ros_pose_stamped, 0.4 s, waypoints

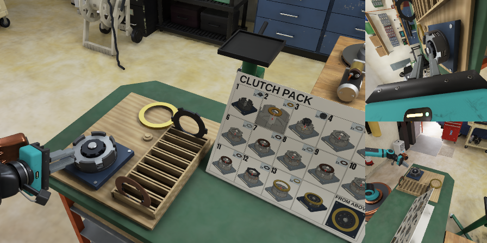R 537 286 1020, 93 0 -38, -38 -4 -93, 15. Base. Camera 239 -284 1629, 62 44 -65, 57 -82 -1
pose: {position: {x: 0.5365, y: 0.2856, z: 1.0203}, orientation: {x: -0.598, y: 0.575, z: -0.403, w: 0.387}}
gripper: {position: 0.0155}
base: {forward: 0.0000, left: 0.0000, turn_left: 0.000}

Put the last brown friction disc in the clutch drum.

pose: {position: {x: 0.5487, y: 0.2208, z: 1.0459}, orientation: {x: -0.684, y: 0.646, z: -0.274, w: 0.199}}
